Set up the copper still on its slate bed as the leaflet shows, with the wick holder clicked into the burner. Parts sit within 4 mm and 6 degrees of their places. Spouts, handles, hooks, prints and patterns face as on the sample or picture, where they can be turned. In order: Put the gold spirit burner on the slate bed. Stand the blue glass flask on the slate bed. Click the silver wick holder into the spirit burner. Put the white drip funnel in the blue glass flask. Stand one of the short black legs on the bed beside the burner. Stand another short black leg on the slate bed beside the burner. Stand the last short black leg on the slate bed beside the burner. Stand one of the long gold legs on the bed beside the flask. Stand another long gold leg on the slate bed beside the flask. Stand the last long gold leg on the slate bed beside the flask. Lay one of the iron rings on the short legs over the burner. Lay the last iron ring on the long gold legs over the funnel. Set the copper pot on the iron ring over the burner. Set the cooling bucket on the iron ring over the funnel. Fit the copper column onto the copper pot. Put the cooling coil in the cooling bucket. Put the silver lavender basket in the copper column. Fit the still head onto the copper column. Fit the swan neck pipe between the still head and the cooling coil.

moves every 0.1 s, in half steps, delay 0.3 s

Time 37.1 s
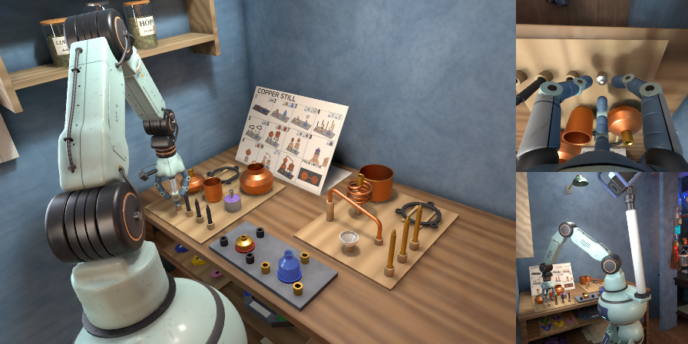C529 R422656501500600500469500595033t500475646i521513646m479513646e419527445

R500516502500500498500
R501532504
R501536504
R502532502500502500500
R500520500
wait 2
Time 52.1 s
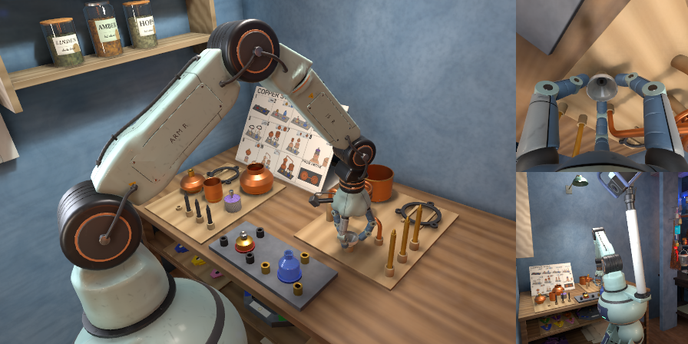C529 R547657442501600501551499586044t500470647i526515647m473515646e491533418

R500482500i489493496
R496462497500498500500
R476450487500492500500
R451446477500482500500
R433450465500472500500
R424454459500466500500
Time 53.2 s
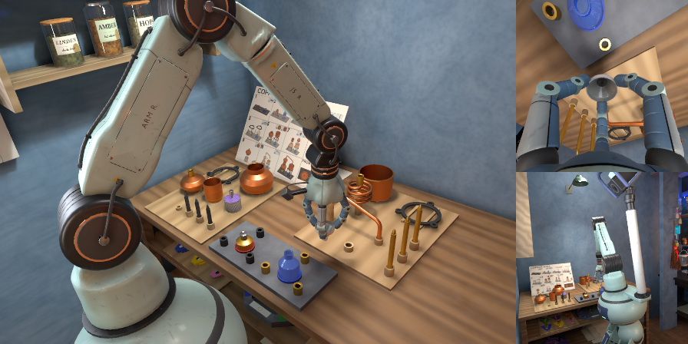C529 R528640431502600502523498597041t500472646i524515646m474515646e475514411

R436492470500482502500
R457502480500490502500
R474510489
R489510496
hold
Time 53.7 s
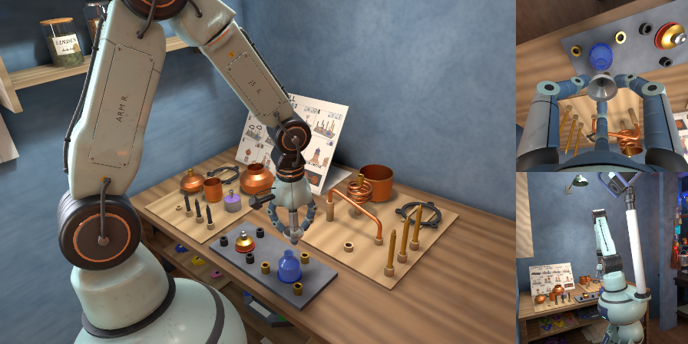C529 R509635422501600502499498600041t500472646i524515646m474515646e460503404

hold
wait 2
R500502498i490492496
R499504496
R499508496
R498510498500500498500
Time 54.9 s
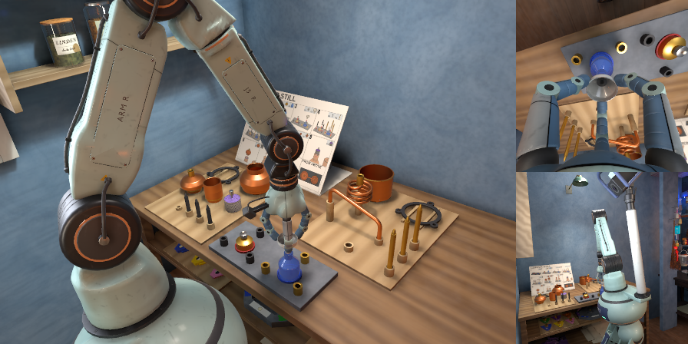C529 R507639420501600502498498600041t500472646i525514646m475515646e460503404

R500510500
R500510500
R500510500
R500506500
hold
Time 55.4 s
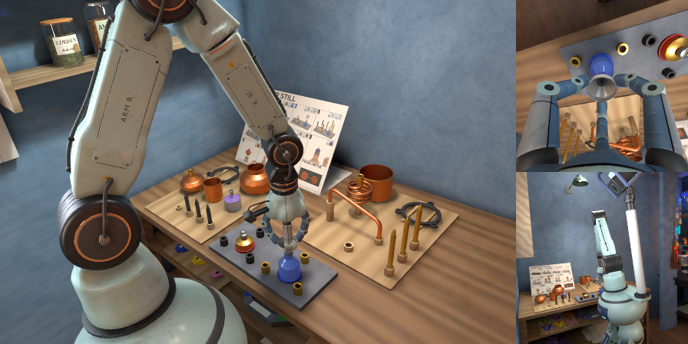C529 R507641420501600502498498600041t500472646i525514646m475515646e462505405

hold
Rt500507498i492495497m508495497
Rt500502499i497498499m503498499
Rt500499500i501500500m499501500
Rt500497500i503501500m497502500
Rt500495500i504502500m496503500
Rt500494500i506503500m495503500
Ri504503500m497501500
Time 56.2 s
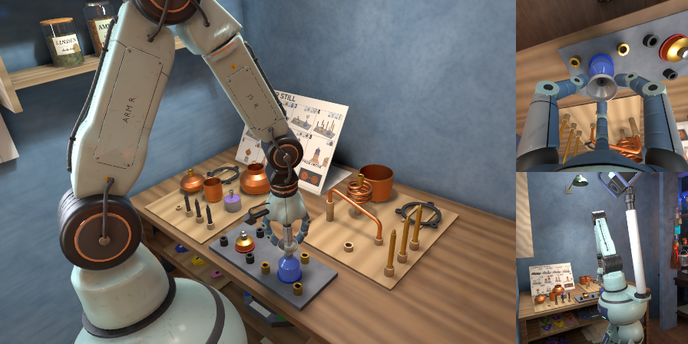C529 R507642420501600502498498600044t500470647i526515647m473515646e463505406

Rt500498500
hold
hold
R500490500
R500478500
R500474500
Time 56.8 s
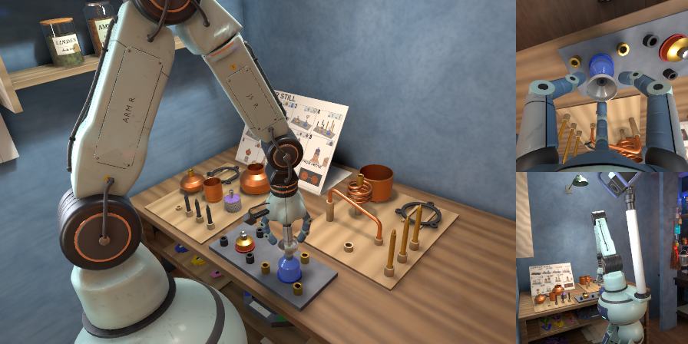C529 R507642420501600502498498600056t500464647i531518647m469518646e463505406

R500478500
R500486500
hold
R500500500
hold
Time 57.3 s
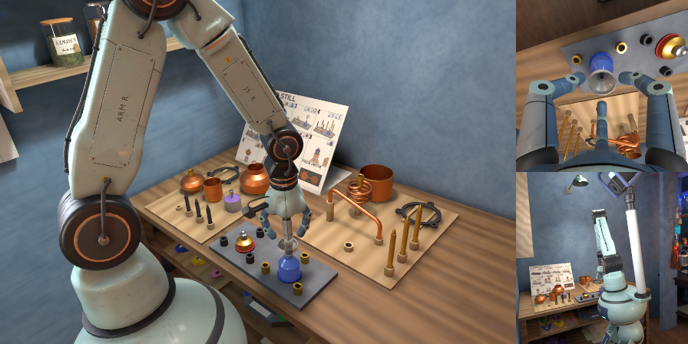C529 R507638420502600502498498600056t500464647i531518647m469518646e460503404

R500500502t500506500i495497500m505498500
R490496510t500512500i489494500m510495500
R478492520498498500500t500512500m510495500
R461494535498492500500t500505500
R445498553500488500500t500511496i486492494m514492495
R433504565500484500500t500503500i497498500m503498500
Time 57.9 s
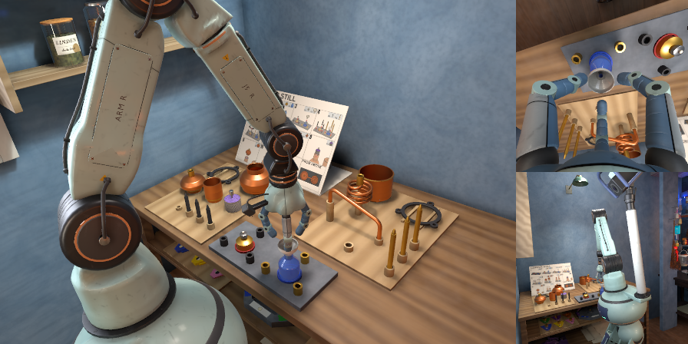C529 R506637421501600502498498600047t500469647i528516647m473516646e458503404

R426506570500478502500t500513495i485491493m514492493
R425504573500474502500t500523487i473484480m527484480
R427504576500474502500t500505499i494496498m506496498
R426504578500472502500t500489506i512507507m488507507
R428504578500472502500t500488506
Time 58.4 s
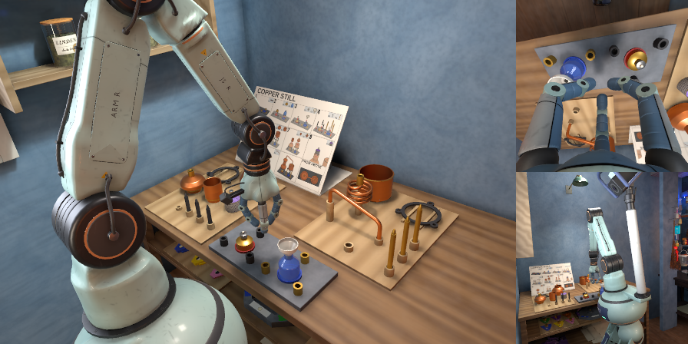C529 R491637435502600501485499599019t500482645i515508645m485509644e449502409

R428506578500472502500
R429508574500474502500
R429508572500478502500
R433510567502482502500
R443512556502486502500
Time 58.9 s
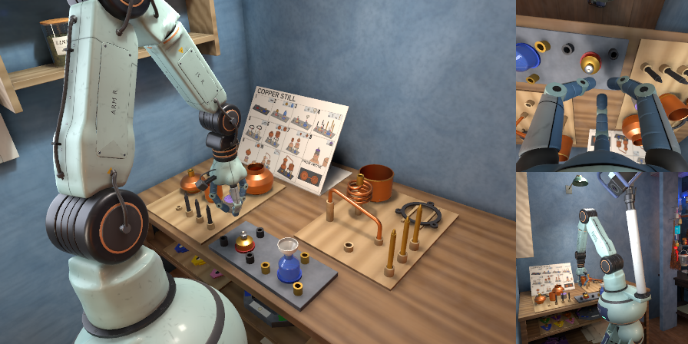C529 R471638456501600500461501592023t500480646i516509646m483510646e439504417

R453512544500492502500
R470514529500496502500
R482514519
hold
hold
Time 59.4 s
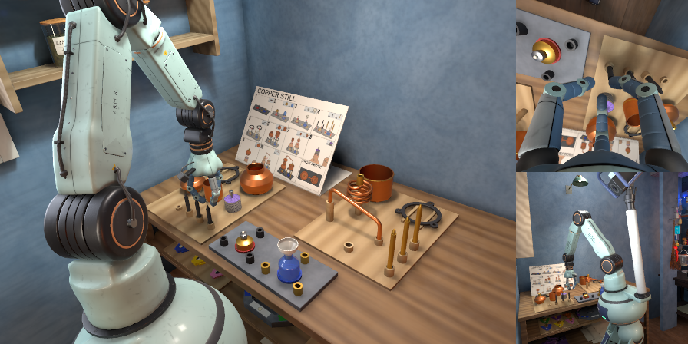C529 R454641472500600499447501585025t500479647i518510647m482511646e433508426

hold
R500500500
hold
hold
R500510498502498498500
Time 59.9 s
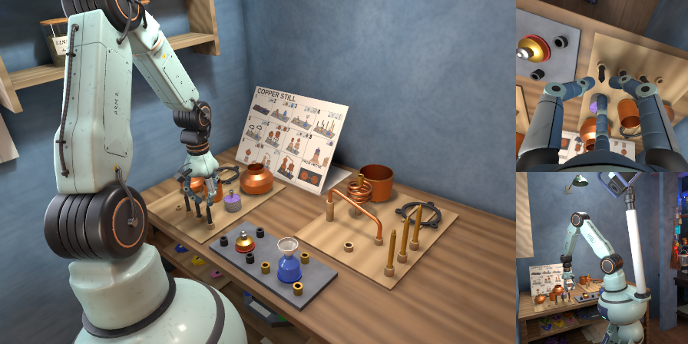C529 R452642475500600499447500585025t500479647i518510647m482511646e432510428

R498522498
R498532498502498500500
R500538498
R500534498
R500526500
R500512500
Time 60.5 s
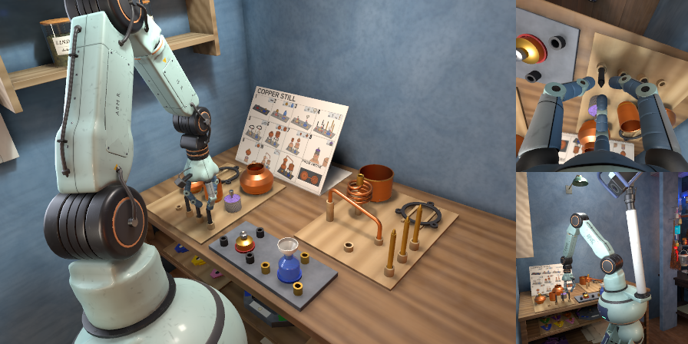C529 R451647474500600501446500584025t500479647i518510647m482511646e433512430

hold
hold
R500500500t500505500i496498500m504498500
hold
Rt500505500i495498500m504498500
Rt500505500i495497500m504498500
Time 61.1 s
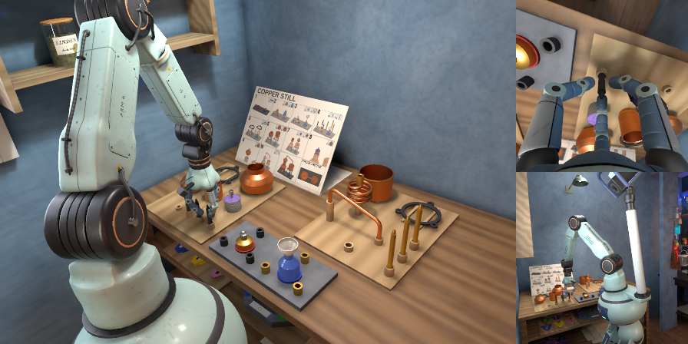C529 R452652474500600501446499584025t500479647i518510647m482511646e434515434

Rt500505500i495497500m504498500
Rt500505500i495497500m504497500
Rt500505500i495497500m504497500
Rt500502499i497498498m502499499
Rt500505497i492495495m507496496
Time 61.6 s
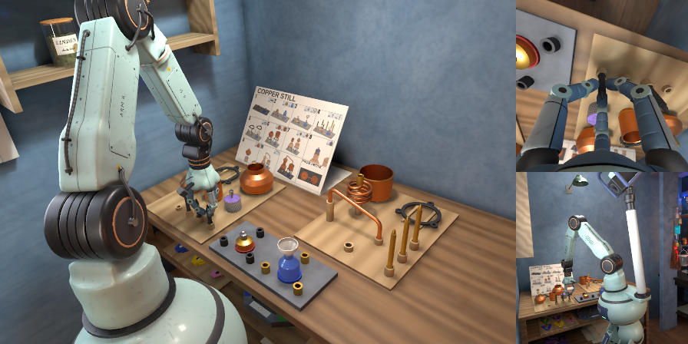C529 R452652474500600501446499584012t500487647i512507647m487508647e434515434

Rt500509494i487493491m512493492
Rt500511494i486492491m514492492
Rm513493492
hold
hold
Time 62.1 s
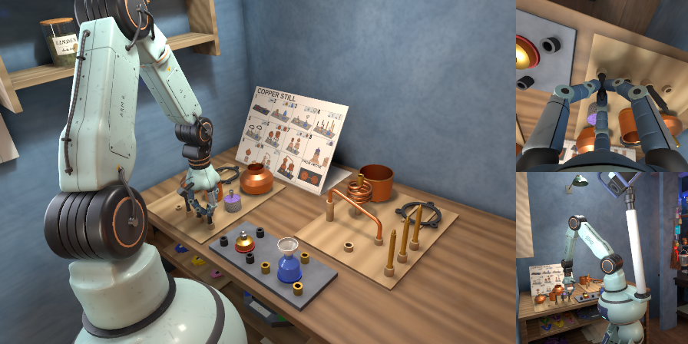C529 R452652474500600501446499584007t500489646i509505647m489506646e434515434

R500486500
R502470498
R514456492500502500500
R529452487500504500500
R553466475500508500500
R574482465500514500500
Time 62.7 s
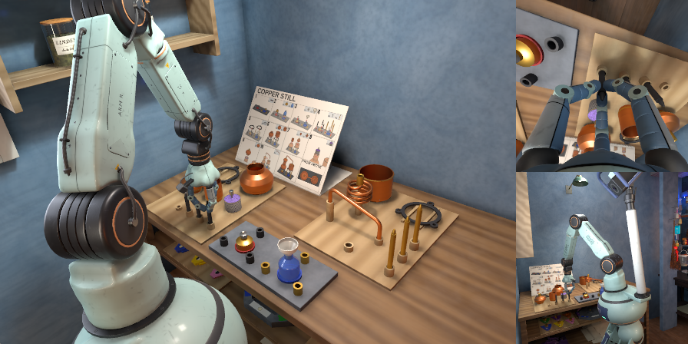C529 R452648474500600501446499584006t500489646i509505646m489506646e433513432

R584488463500516500500
R588490466500518500500
R586492467498516500500
R575494469498512498500
R564498473500510498500
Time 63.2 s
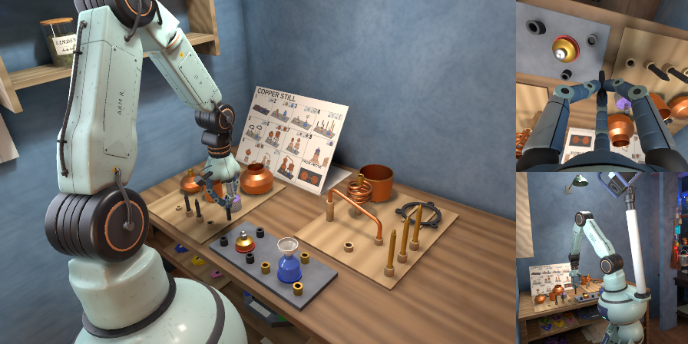C529 R470641466500600501455499589006t500489646i509505646m489506646e439508424

R549504479500506498500
R531512487
R515516495
R504510499
hold
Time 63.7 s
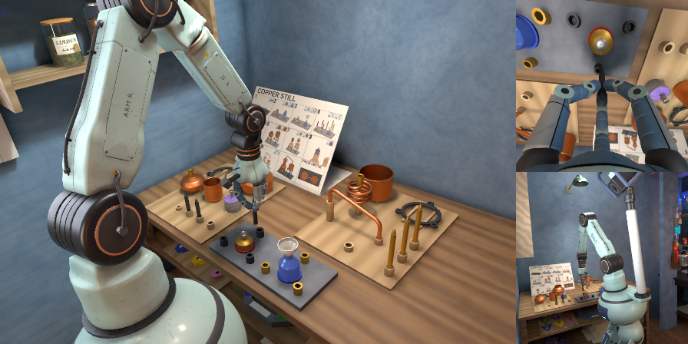C529 R487641459500600501464499593006t500490646i509505646m489506646e449509422

hold
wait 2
R500502500
R500506502
R502508502
R502510502
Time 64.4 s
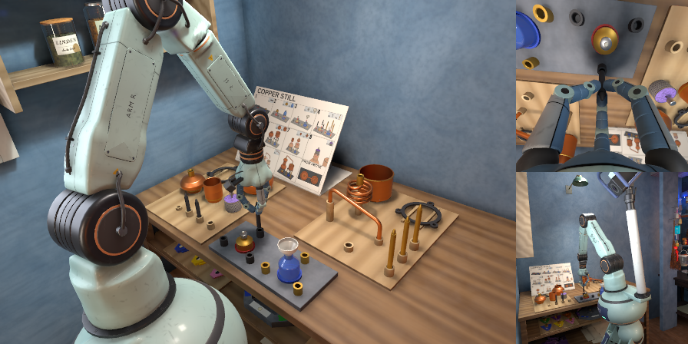C529 R488642459501600501464499593006t500490646i509505646m489506646e451510423

R500510502
R500510502
R500508500
R500508500
R500510500
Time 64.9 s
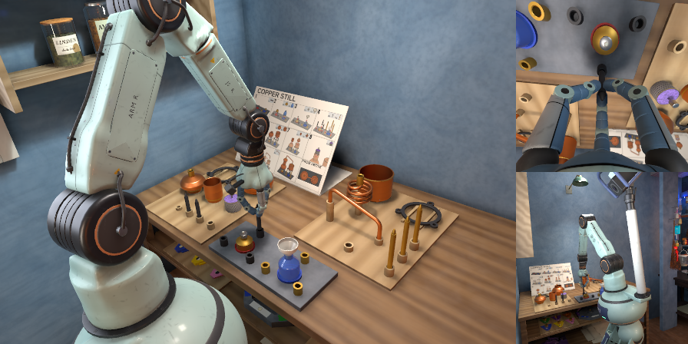C529 R489645459501600501464499593006t500490646i509505646m489506646e452511424

R500510500
R500510500
R500510500
R500510500
R500510500
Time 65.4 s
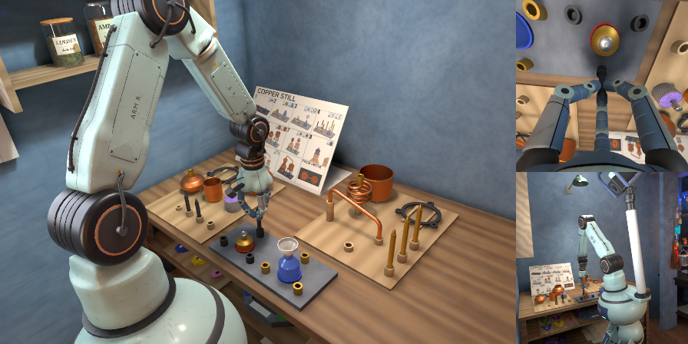C529 R489647459501600501464499593006t500490646i509505646m489506646e453513426

R500510500
R500508500
R500506500
hold
hold
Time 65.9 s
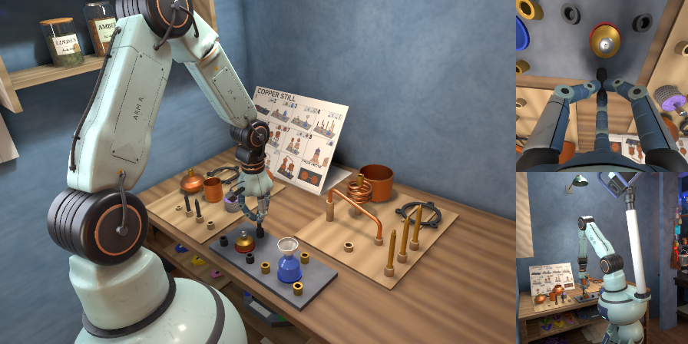C529 R489650459501600501464499593006t500490646i509505646m489506646e454514428

R500502500t500507496i490494494m510496494
Rt500503499i497498498m504498498
Rt500499500i501501500m499500500
Rt500497500i503502500m497501500
Rt500495500i504502500m496502500
hold
Rt500497500i503502500m499501500
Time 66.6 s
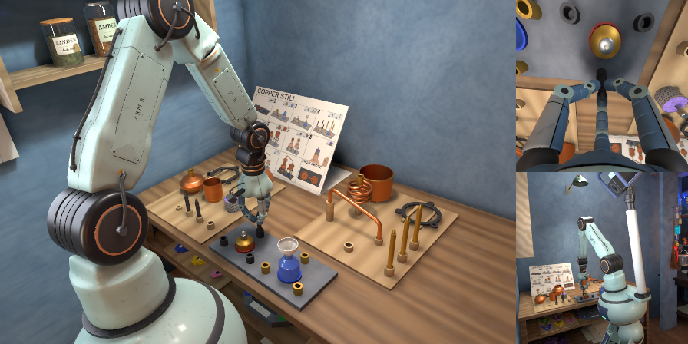C529 R489651459501600501464499593009t500488646i511506647m488507646e455515428

Rt500498500
hold
Rt500499500i501501500m500500501
hold
hold
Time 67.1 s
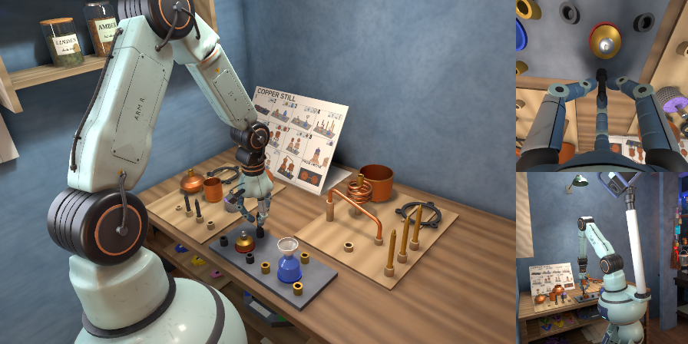C529 R489651459501600501464499593018t500483646i515508646m485508646e455515428

hold
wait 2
R500484500t500496500i503501500m497502499
R498466500m497502499
R489452504m497502500
R475448512500496500500i501501500
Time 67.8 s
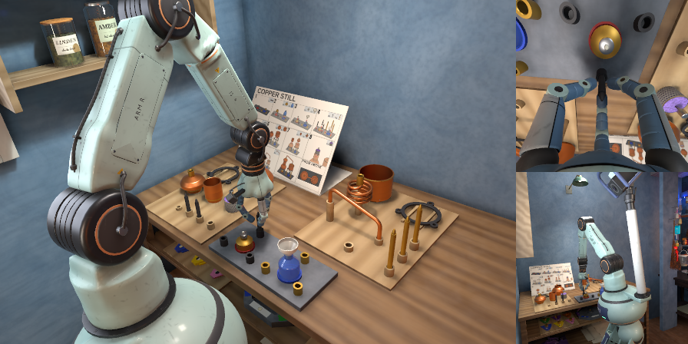C529 R489651459501600501464499593019t500483646i515509646m485509647e455515428

R447460525500486500500
R422480538498478500500
R410494544498472500500
R412498547500470500500
R412498549500468502500
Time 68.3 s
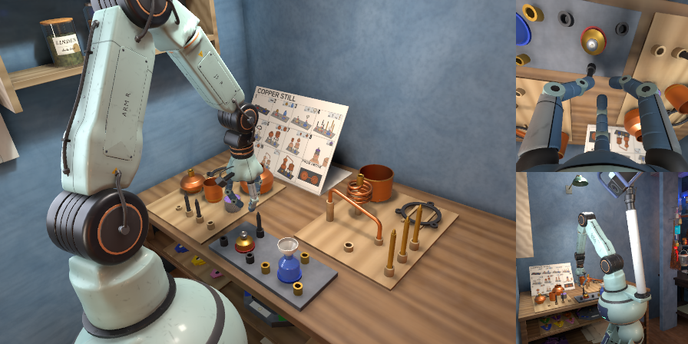C529 R480640463501600501457499590026t500479646i518510646m482511647e447508422

R412498549500468502500
R416498545500472502500
R423498541500478502500
R435504535500484502500
R450512527500490502500
